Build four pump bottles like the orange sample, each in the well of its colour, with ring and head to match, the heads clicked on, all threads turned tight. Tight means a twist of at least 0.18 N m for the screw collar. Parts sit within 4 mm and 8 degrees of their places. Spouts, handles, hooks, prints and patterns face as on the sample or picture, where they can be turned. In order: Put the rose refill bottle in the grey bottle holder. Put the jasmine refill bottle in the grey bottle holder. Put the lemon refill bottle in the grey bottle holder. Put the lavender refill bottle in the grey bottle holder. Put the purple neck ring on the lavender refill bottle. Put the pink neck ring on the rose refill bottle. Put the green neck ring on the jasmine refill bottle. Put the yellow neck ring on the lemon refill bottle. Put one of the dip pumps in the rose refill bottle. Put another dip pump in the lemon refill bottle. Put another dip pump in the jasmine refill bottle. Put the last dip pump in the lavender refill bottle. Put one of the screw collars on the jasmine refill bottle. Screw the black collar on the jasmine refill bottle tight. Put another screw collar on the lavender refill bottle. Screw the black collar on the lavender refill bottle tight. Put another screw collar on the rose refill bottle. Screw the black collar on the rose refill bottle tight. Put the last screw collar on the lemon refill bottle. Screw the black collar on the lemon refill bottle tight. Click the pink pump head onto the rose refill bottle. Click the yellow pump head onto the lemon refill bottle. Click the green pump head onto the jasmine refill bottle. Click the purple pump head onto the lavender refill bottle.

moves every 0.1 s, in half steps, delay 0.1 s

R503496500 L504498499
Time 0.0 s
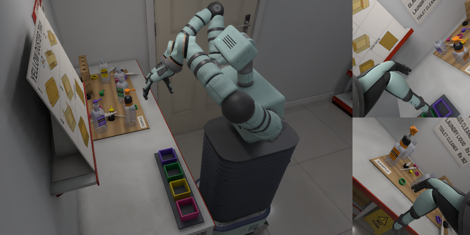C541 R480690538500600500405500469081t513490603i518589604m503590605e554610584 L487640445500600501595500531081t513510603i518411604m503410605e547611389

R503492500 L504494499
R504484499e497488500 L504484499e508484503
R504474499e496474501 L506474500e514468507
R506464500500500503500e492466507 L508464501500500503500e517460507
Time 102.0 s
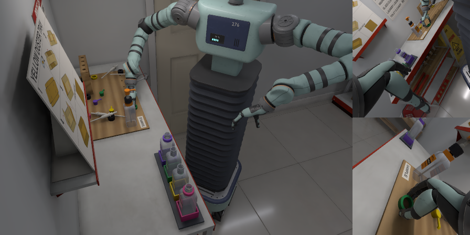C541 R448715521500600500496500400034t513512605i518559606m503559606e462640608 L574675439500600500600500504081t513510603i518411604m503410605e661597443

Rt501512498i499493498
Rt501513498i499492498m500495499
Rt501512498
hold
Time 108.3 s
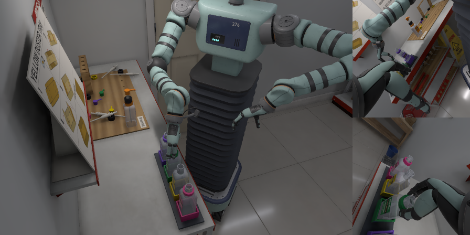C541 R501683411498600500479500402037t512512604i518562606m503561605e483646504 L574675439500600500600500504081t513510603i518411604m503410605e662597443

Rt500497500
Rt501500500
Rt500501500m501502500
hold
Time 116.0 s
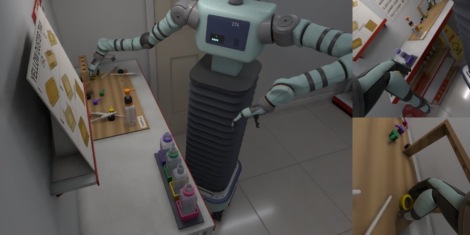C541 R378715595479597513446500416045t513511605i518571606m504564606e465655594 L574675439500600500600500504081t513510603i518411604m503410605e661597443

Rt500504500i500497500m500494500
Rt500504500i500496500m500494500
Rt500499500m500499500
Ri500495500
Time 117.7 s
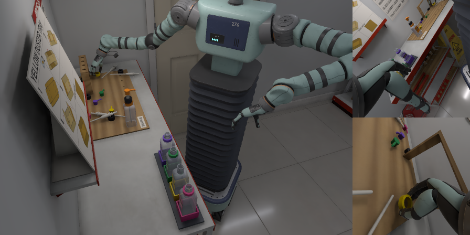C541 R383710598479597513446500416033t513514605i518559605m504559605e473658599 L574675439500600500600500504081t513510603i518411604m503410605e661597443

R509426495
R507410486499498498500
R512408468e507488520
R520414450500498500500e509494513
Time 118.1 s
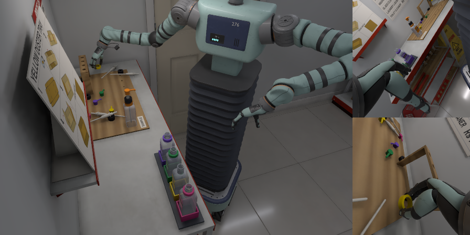C541 R386695596479597513447500415033t513514605i518559605m504558606e476656606 L574675439500600500600500504081t513510603i518411604m503410605e661597443

R527424434
R531434420
R534446414497498500500
R537454409
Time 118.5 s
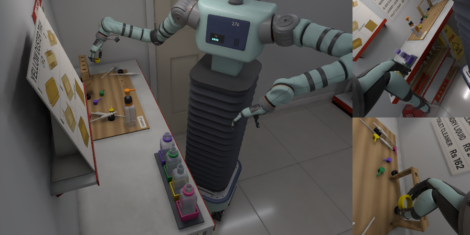C541 R391678582479597514447500415033t513514605i518559605m504558606e478655608 L574675439500600500600500504081t513510603i518411604m503410605e661597443

R537460406499498498500e492504491
R539464405e487504485
R542468402e484502485
R543472404497498500500e481500482
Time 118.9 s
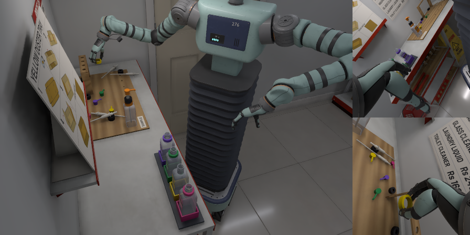C541 R399669562479597513448500415033t513514605i518559605m504558606e477656607 L574675439500600500600500504081t513510603i518411604m503410605e661597443

R545474405e477500477
R547478405499498498500e472500471
R547480405e468500467
R547480405500498500500e466498461
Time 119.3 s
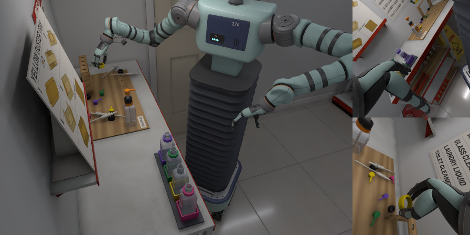C541 R409664540479597513449500414033t513514605i518559605m504558606e472656602 L574675439500600500600500504081t513510603i518411604m503410605e661597443

R550482406e463498455
R552484407497498500500e464498449
R553488409e466500442
R553488409e466498434
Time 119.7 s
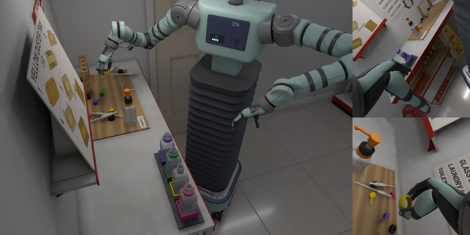C541 R420661519479597513449500414033t513514605i518559605m504558606e464655592 L574675439500600500600500504081t513510603i518411604m503410605e661597443

R554488410499498498500e470498426
R557490410e476500418
R558492412e483504411
R558492412e492504409
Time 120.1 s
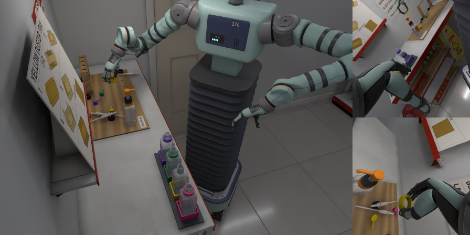C541 R432659498479597512450500413033t513514605i518559605m504558606e457655576 L574675439500600500600500504081t513510603i518411604m503410605e661597443

R560492413e499504405
R562492413e509504404
R562496413499498498500e518506405
R564496415
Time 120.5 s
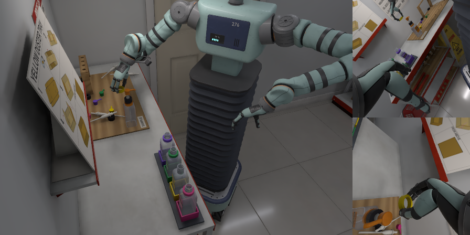C541 R445659478479597512450500413033t513514605i518559605m504558606e456656554 L574675439500600500600500504081t513510603i518411604m503410605e661597443

R565496416498498501500
R565498419
R565500419499498498500
R566500418
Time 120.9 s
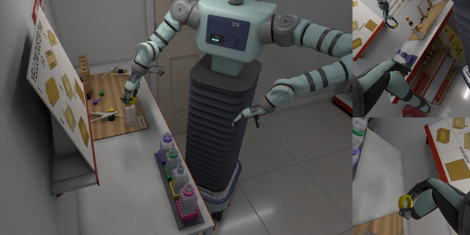C541 R459659458478597512451500413033t513514605i518559605m504558606e462655534 L574675439500600500600500504081t513510603i518411604m503410605e661597443

R566500421
R568502422497498500500
R568504422
R569504424499498498500
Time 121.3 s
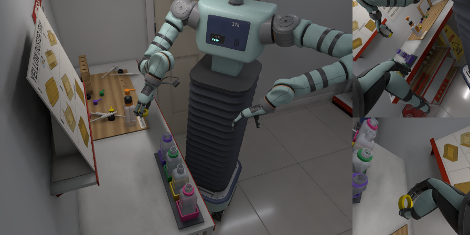C541 R474659439478597512452500412033t513514605i518559605m504558606e472651516 L574675439500600500600500504081t513510603i518411604m503410605e662597443

R570506425e537458439
R570508425497498500500e528442441
R567510428e538444443
R564512433497498497500e552452450
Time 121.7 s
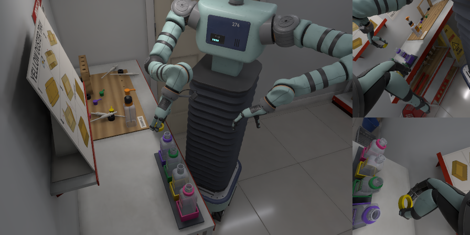C541 R490661421478597512453500412033t513514605i518559605m504558606e481642501 L574675439500600500600500504081t513510603i518411604m503410605e662597443

R550514448497496497500
R532512467
R515508487
R502502499
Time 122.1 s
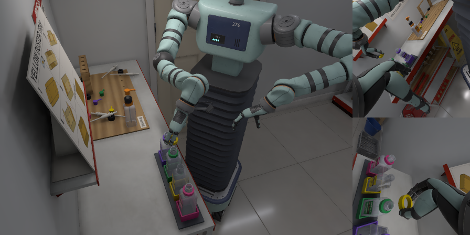C541 R501664409477597511454500411033t513514605i518559605m504558606e491633493 L574675438500600500600500504081t513510603i518411604m503410605e662597443

Rt500508499i499495499m500496499
hold
hold
hold
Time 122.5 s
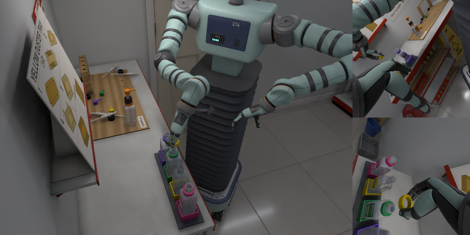C541 R502665408478597510454499411033t513513605i517559605m503558606e492633492 L574675439500600500600500504081t513510603i518411604m503410605e661597443

R500498506
hold
hold
hold
B503503500
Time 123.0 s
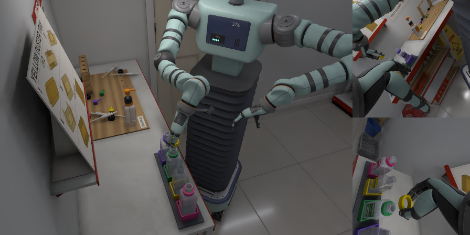C541 R502665408478597510454499411033t513513605i517559605m503558606e491633493 L574675439500600500600500504081t513510603i518411604m503410605e662597443

B511512499
B521523498
B528529498
B527528499
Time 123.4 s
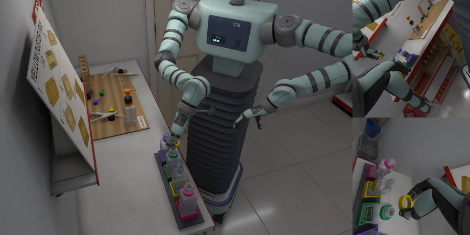C541 R503664404479597510454499411033t513513605i517559605m503558606e494633486 L575674434500600499600500504081t513510603i518411604m503410605e663597436

B519521499
R497494508500500500500
hold
R489484536
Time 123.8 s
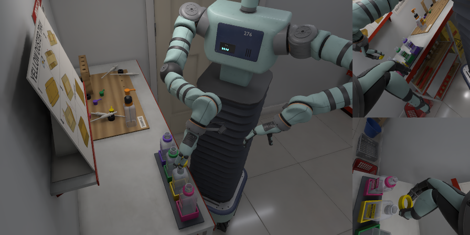C541 R508667386478597512454501411033t513513605i517559605m503558606e497634475 L581677416499600502600501503081t513510603i518411604m503410605e667597424

hold
hold
hold
hold
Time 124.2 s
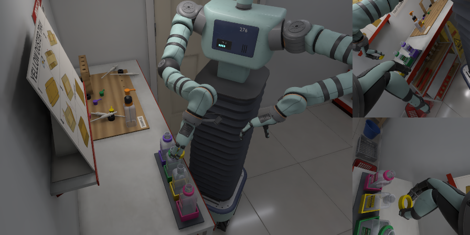C541 R506664393479597510454499411033t513513605i517559605m503558606e497633475 L579674423500600499600500503081t513510603i518411604m503410605e667597425

hold
hold
hold
R499500511
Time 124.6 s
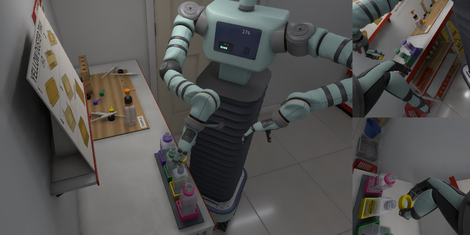C541 R507666390478597511454500411033t513513605i517559605m503558606e497633475 L580675420500600500600500503081t513510603i518411604m503410605e667597425

R503510503
R503514500
R503512500
L500498500
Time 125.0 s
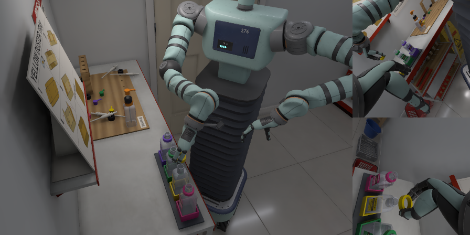C541 R507667391478597511454499411033t513513605i517559605m503558606e498634475 L580675421500600500600500503081t513510603i518411604m503410605e667597425

R500498506499498498500
R498496507
hold
hold
